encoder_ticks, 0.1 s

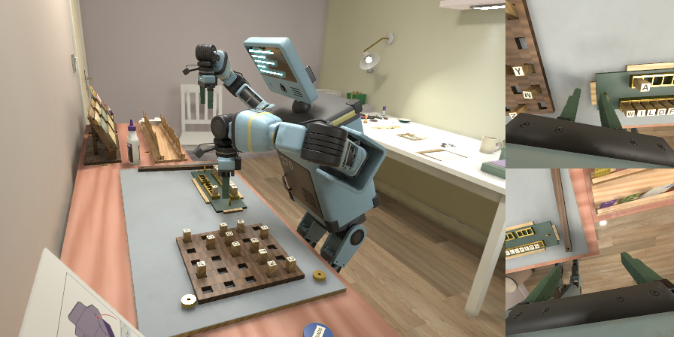R joints 168 62 -105 105 -55 116 -132, 365 -350 1257, 0 0 -100, 0 -100 0, 110. L joints 141 40 -105 110 -69 86 48, 450 177 1075, 0 0 -100, -30 -95 0, 33. Torso joints 436. Base. Camera 761 1087 1509, -38 -86 -35, -92 39 4
3961,2752,859,3239,1420,3367,542,110,3655,2509,852,3297,1263,3031,2598,33,436,0,0,2048

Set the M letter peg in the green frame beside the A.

3960,2753,858,3239,1419,3367,542,110,3684,2544,811,3307,1268,3020,2778,33,436,0,0,2048
